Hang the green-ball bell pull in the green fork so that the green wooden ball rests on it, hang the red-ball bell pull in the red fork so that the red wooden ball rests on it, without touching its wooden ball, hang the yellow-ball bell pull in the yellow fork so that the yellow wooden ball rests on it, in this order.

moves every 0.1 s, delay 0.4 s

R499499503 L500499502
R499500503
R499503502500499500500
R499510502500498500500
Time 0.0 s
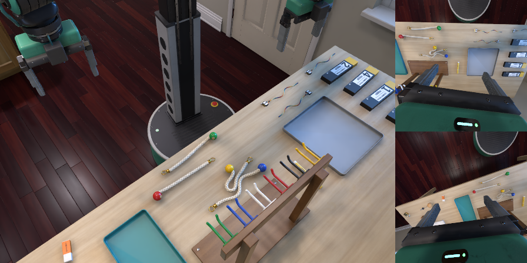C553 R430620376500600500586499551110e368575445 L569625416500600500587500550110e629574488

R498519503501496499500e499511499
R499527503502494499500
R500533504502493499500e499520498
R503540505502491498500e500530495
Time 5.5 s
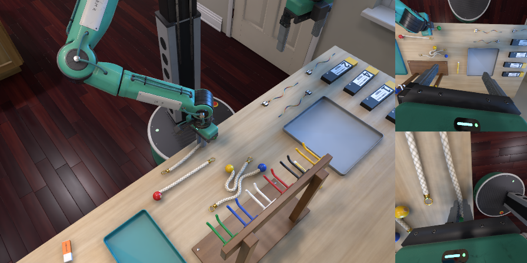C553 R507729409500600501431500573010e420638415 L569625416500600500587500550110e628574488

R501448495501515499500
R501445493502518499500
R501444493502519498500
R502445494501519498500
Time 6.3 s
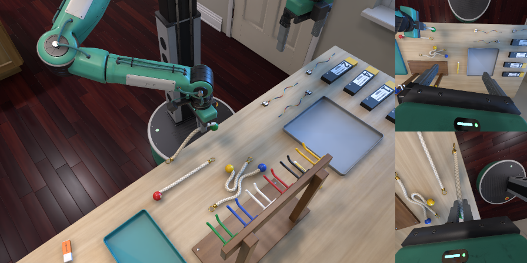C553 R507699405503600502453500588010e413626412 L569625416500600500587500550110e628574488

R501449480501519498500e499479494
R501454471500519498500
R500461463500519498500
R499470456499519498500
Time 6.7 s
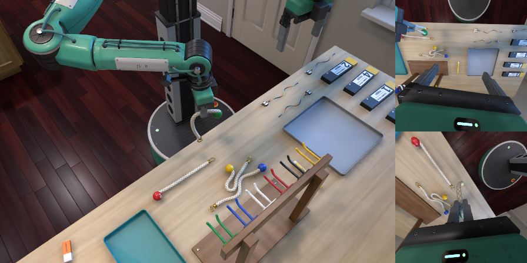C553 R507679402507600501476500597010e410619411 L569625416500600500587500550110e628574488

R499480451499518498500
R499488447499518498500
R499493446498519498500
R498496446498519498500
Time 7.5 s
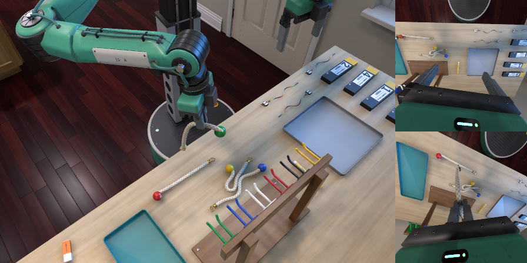C553 R505650366513599496536499593010e413609407 L569625416500600500587500550110e628574488

R499498448497518499500
R499498458497515500500
R499497471497511500500
R499498486
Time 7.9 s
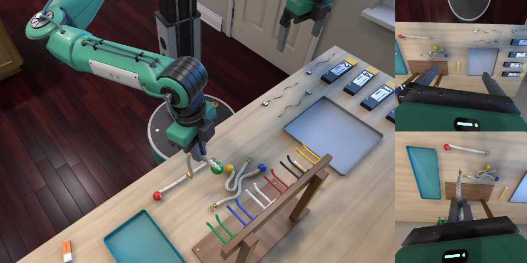C553 R503649342514598490561499580010e421608404 L569625416500600500587500550110e628574488

hold
hold
R501498502500500500500
hold
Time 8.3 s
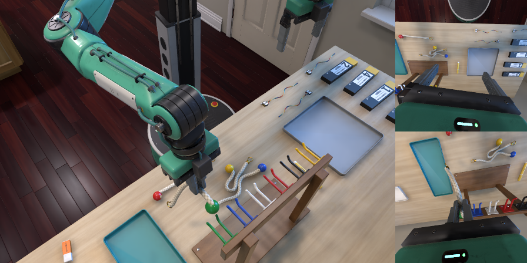C553 R502648323513598485577499564010e432606400 L569625416500600500587500550110e628574488

R501499502
hold
hold
L500499502
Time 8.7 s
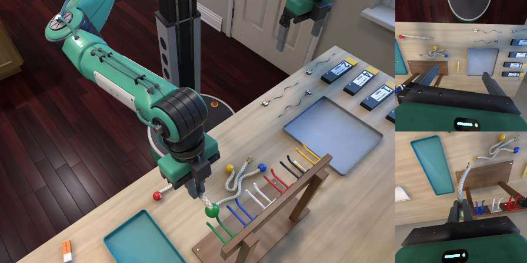C553 R502648322513598484577500563010e432606400 L568625416500600500587500550110e628574488

R500498503
hold
hold
hold
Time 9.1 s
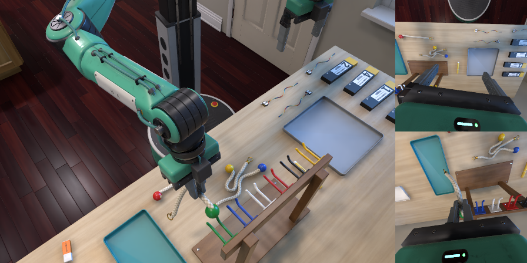C553 R502648322513598484577500563010e432606400 L569625416500600500587500550110e628574488

hold
hold
hold
hold
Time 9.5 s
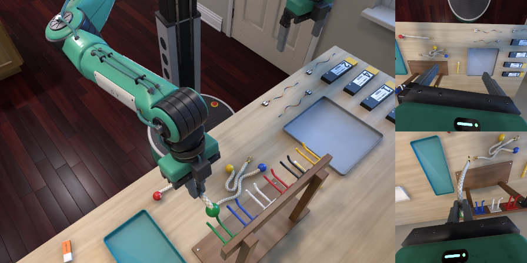C553 R502648322513598484577500563010e432606400 L569625416500600500587500550110e628574488

hold
hold
hold
hold
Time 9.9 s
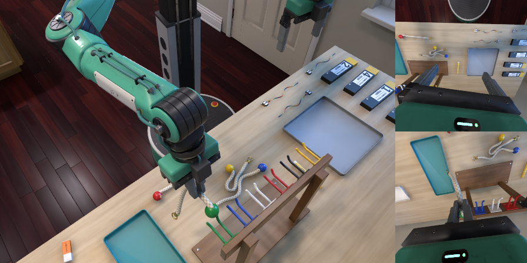C553 R502648322513598484577500563010e432606400 L569625416500600500587500550110e628574488

hold
hold
hold
hold
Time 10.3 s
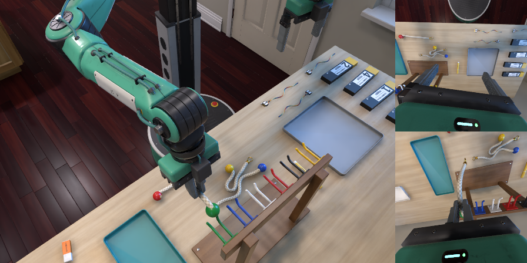C553 R502648322513598484577500563010e432606400 L569625416500600500587500550110e628574488

hold
hold
hold
hold
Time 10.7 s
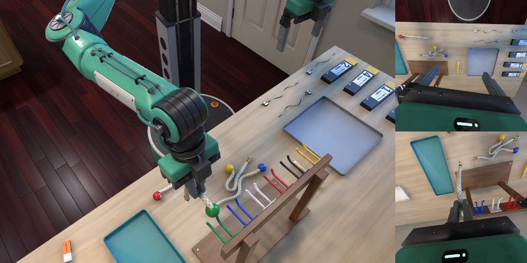C553 R502648322513598484577500563010e432606400 L569625416500600500587500550110e628574488

hold
hold
hold
hold
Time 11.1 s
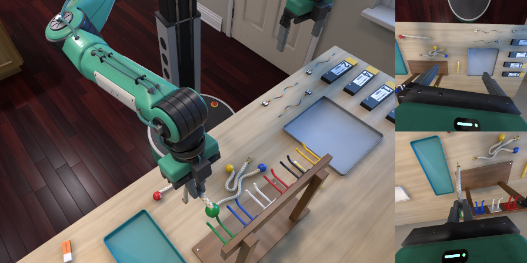C553 R502648322513598484577500563010e432606400 L569625416500600500587500550110e628574488

R501499501
R506504495
R511510489
R513514487499500500500
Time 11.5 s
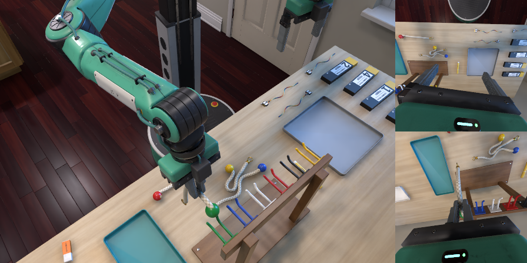C553 R502648322513598484577500563010e432606400 L569625416500600500587500550110e628574488

R511514489498500499500
R506515494495500496500
R502515498492500494500
R499516502489500491500e475514506
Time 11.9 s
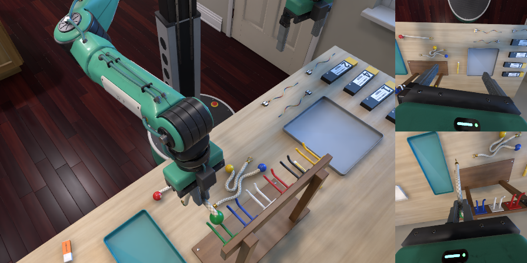C553 R505652318513598485577500563010e437607400 L569625416500600500587500550110e628574488

R499516503487500488500
R501516501486500487500
R504516499486500487500
R506516497485500488500
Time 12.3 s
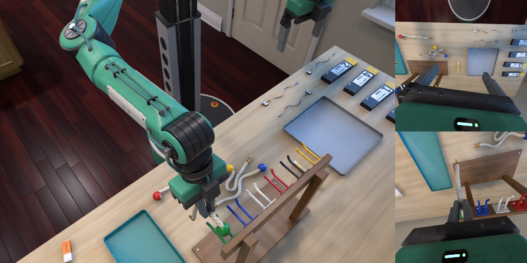C553 R508659315519595476578500563010e438611400 L569625416500600500587500550110e628574488

R506514495485500488500
R507511495486499488500
R507510494486499488500
R508508493486500488500
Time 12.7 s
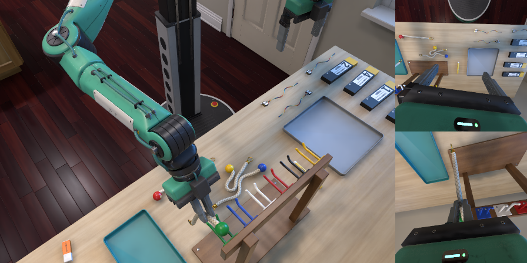C553 R508666315533585459578500563010e424618405 L568625416500600500587500550110e628574488

R508507494487500489500
R505504498492500493500
hold
hold
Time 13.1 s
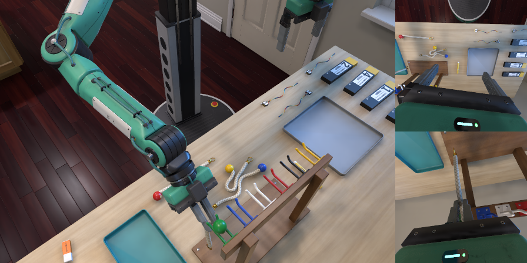C553 R511672311547567443577500563010e419626410 L569625416500600500587500550110e628574488

hold
hold
hold
hold
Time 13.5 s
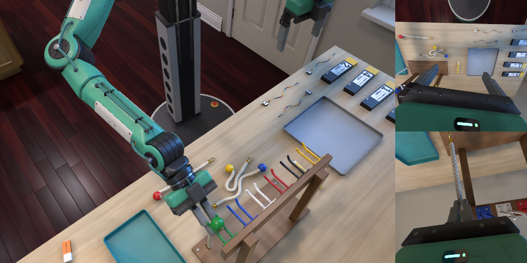C553 R513673309553554435578500563010e418631412 L569625416500600500587500550110e628574488

R500499502500500500500
hold
hold
hold
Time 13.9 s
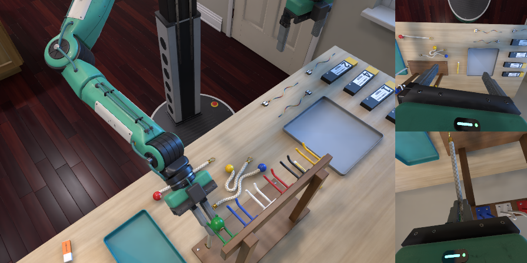C553 R513673309553554435578500563010e418631412 L569625416500600500587500550110e628574488

R500498502500500500500
hold
hold
hold
